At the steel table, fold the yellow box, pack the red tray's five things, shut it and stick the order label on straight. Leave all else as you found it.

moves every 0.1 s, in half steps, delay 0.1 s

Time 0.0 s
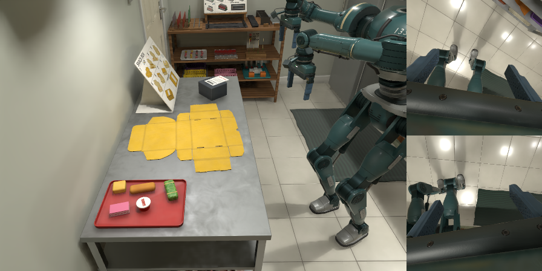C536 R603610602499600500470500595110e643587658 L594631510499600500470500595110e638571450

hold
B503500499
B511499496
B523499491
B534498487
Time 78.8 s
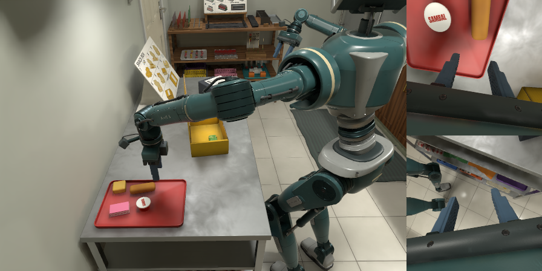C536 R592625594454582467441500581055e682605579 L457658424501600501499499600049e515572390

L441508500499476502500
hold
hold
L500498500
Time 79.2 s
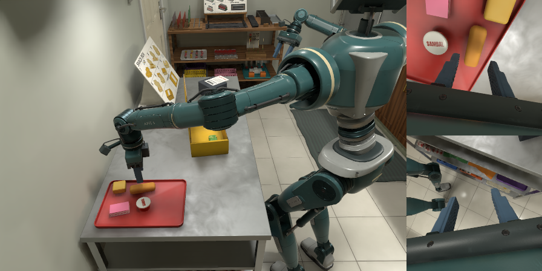C536 R592625594454582467441500581055e682605579 L444660424501600500481500598048e509581396

L498506499
L499530502
L499556502
L499564502
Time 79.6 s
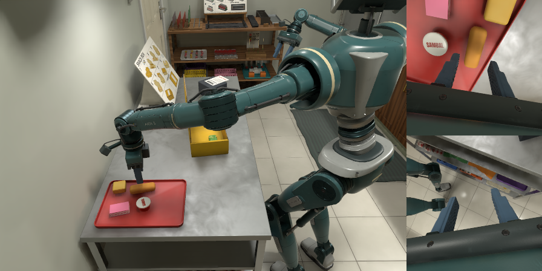C536 R592625594454582467441500581055e682605579 L444662424500600500482500598048e509581396

L500556500
L502542501
L502534501
L500520500
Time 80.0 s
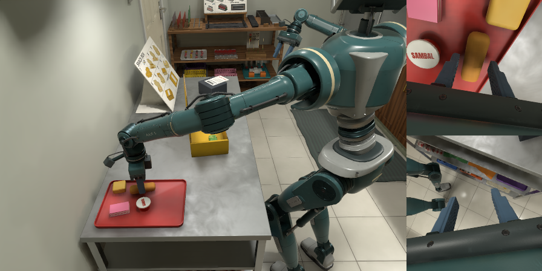C536 R592625594454582467441500581055e682605579 L444673424500600500482500598048e507586399

hold
hold
L500498500500500500493
L500500500
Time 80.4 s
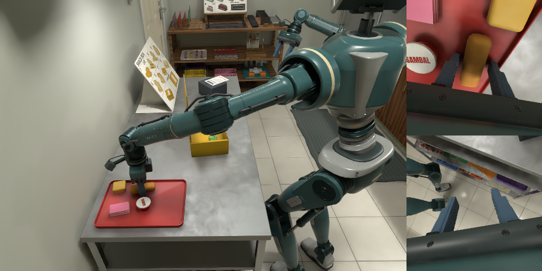C536 R592625594454582467441500581055e682605579 L444676425500600500482500598048e506587400

hold
hold
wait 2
L500500500500500500497
hold
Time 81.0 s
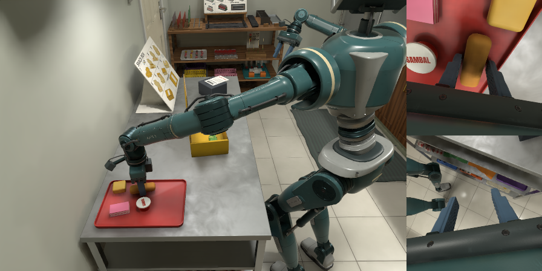C536 R592625594454582467441500581055e682605579 L444676425500600500482500598041e506587400

L500500500500500500497
hold
L500500500500500500497
hold
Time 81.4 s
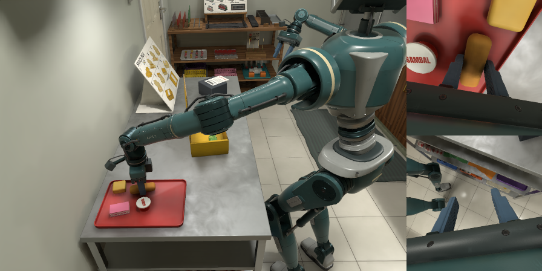C536 R592625594454582467441500581055e682605579 L444676424500600500482500598034e506587400

L500500500500500500497
hold
L512480501500502500500
L532446500500504500500
L550426501500510500500
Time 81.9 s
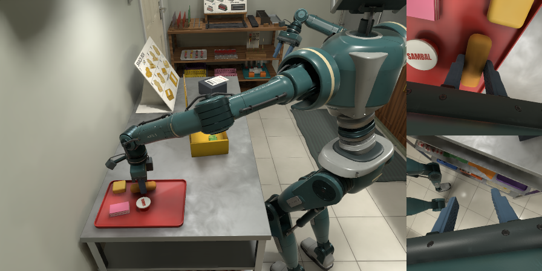C536 R592625594454582467441500581055e682605579 L445673425500600500483500599033e507586399

L563430500500518500500e542436454
L569448502501526498500
L575464501501532498500
L579474502501536498500
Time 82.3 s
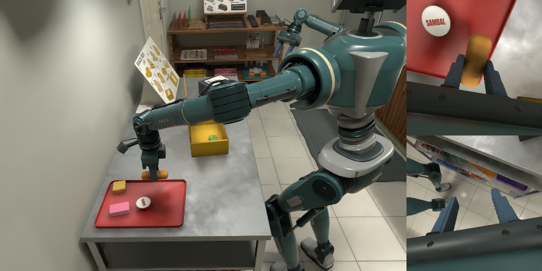C536 R592625594454582467441500581055e682604579 L459660425500600500497500600033e515573390

L582478501500538500500
L584480502498540499500
L582482508500540497500
L581486517501540498500
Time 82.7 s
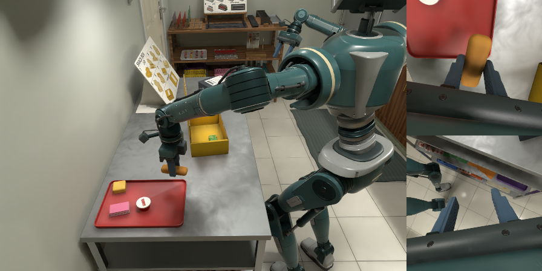C536 R592625594454582467441500581055e682605579 L476656425500600500525501597033e524563384

L580488529501540498500
L582490540501540498500
L582494550500540500500
L578498559500540500500e496504502
